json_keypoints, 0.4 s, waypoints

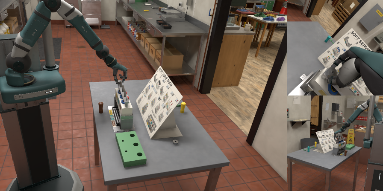R 127 537 1051, 0 1 -100, 15 99 1, 13, tips 11 26 125, 19 63 126, 7 44 72. Base. Camera 1329 -102 1714, -72 49 -49, 53 84 7
{"arm": {"points": [126.9, 535.8, 1170.6, 124.2, 520.5, 1050.5, 129.3, 552.9, 1050.8], "thumb": [10.5, 25.7, 124.7], "index": [19.4, 63.5, 125.8], "middle": [6.7, 43.5, 71.5]}, "base": [0.0, 0.0, 0.000]}

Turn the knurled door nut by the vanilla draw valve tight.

{"arm": {"points": [127.2, 534.2, 1171.4, 124.6, 517.0, 1051.1, 130.4, 554.7, 1051.6], "thumb": [17.0, 21.3, 124.8], "index": [13.9, 69.0, 125.8], "middle": [6.7, 43.5, 70.7]}}
